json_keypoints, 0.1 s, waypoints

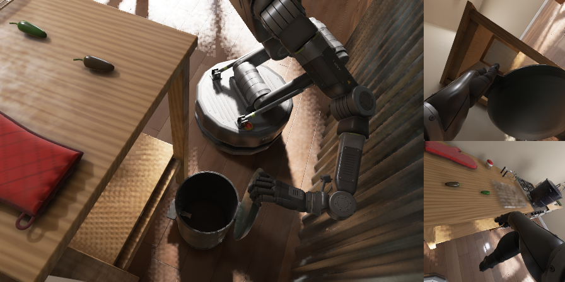R 435 41 1062, 0 0 -100, 100 0 0, 96, tips 15 -12 123, 21 106 124, 4 106 125, -13 107 122, -28 104 102. L 324 604 580, 62 -17 -77, -49 68 -54, 0, tips 64 -96 80, 23 -80 104, 5 -85 111, -13 -78 106, -32 -68 91. Camera 610 761 1367, -26 -43 -86, -92 39 8
{"right": {"points": [435.1, 41.3, 1182.2, 377.0, 41.2, 1062.2, 493.0, 41.1, 1062.1], "thumb": [14.9, -12.0, 123.1], "index": [21.1, 105.6, 124.2], "middle": [3.9, 106.3, 125.3], "ring": [-12.5, 106.7, 121.6], "little": [-28.2, 104.4, 102.2]}, "left": {"points": [250.0, 624.4, 672.4, 319.1, 610.6, 574.8, 328.9, 597.0, 585.6], "thumb": [64.2, -95.6, 79.5], "index": [23.1, -80.4, 104.5], "middle": [4.6, -84.5, 111.4], "ring": [-13.3, -78.4, 105.5], "little": [-31.8, -68.5, 91.2]}}

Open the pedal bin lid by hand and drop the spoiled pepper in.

{"right": {"points": [435.3, 41.1, 1182.1, 377.1, 41.0, 1062.2, 493.1, 40.9, 1062.0]}, "left": {"points": [254.5, 621.9, 702.0, 322.1, 608.5, 603.2, 332.0, 594.8, 613.9], "thumb": [64.8, -95.9, 79.6], "middle": [4.6, -84.4, 111.4], "ring": [-13.3, -78.3, 105.5], "little": [-32.2, -69.3, 91.4]}}
